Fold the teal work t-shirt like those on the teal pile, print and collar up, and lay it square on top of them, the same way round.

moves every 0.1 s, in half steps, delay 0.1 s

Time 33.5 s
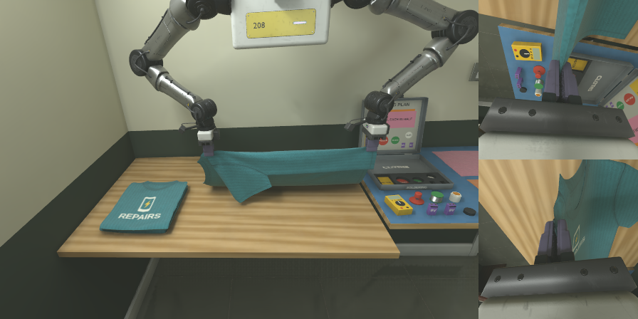C528 R466622497500600501506499600004e408537539 L621622488500600500506500600004e680521500

R500464522 L502464522
R500468518 L502468520
R501472516 L501470516
R501476516 L501476514
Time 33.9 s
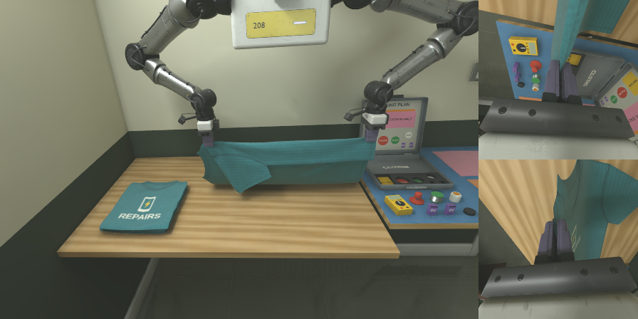C528 R466615501500600500506500600004e405531541 L621616492500600500506500600004e682514499

R501480514 L500480512
R499486506 L500488508
R500494502
L502500500
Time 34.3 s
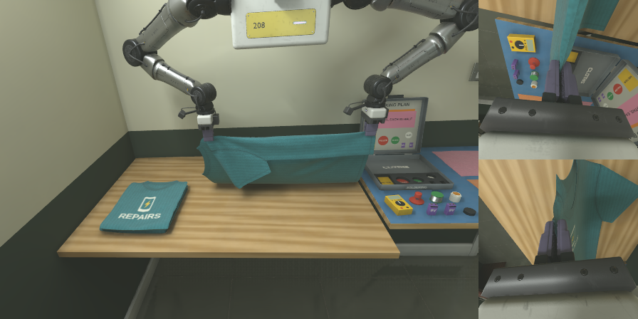C528 R466610504500600500506500600004e403528542 L621611495500600500506500600004e683511499

hold
hold
hold
hold
